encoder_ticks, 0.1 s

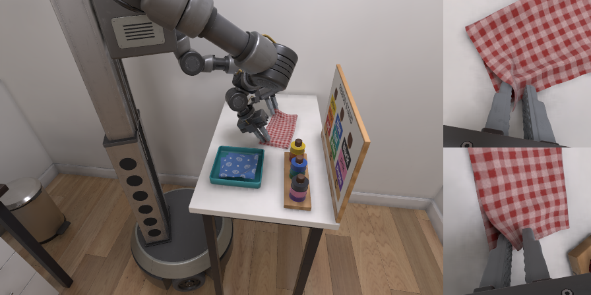R joints 55 3 -118 87 -70 -65 -59, 418 -97 803, 51 -15 -85, 74 -43 52, 14. L joints 13 -8 6 74 -45 -66 151, 521 81 807, 25 -42 -87, -92 -38 -8, 14. Torso joints 907. Base. Camera 122 -893 1451, 11 77 -63, 98 -19 -6
2676,2085,701,3040,1256,1312,1374,14,2192,1956,2116,2887,1533,1300,3763,14,907,0,0,2048

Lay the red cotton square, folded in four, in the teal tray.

2673,2086,707,3045,1239,1307,1386,14,2192,1956,2117,2887,1533,1300,3763,14,907,0,0,2048
